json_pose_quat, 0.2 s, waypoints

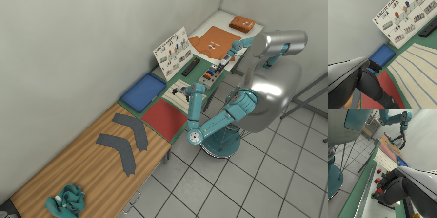R 337 -226 89, 2 7 -100, 26 96 8, 8, tips 15 34 124, 24 56 125, 7 58 125. L 425 259 158, 0 0 -100, -100 0 0, 96, tips 15 12 123, 21 -106 124, 4 -106 125. Base. Camera 141 807 1064, 31 -37 -87, -78 -62 -1
{"right": {"position": [0.337, -0.226, 0.089], "rotation": [0.007, 0.133, 0.990, 0.038], "gripper": 0.008, "thumb": [0.015, 0.034, 0.124], "index": [0.024, 0.056, 0.125], "middle": [0.007, 0.058, 0.125]}, "left": {"position": [0.425, 0.259, 0.158], "rotation": [0.000, -0.707, 0.707, 0.000], "gripper": 0.096, "thumb": [0.015, 0.012, 0.123], "index": [0.021, -0.106, 0.124], "middle": [0.004, -0.106, 0.125]}, "base": [0.000, 0.000, 0.000]}

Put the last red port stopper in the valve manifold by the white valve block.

{"right": {"position": [0.339, -0.228, 0.084], "gripper": 0.000, "thumb": [0.016, 0.041, 0.122], "index": [0.023, 0.053, 0.124], "middle": [0.007, 0.055, 0.124]}}
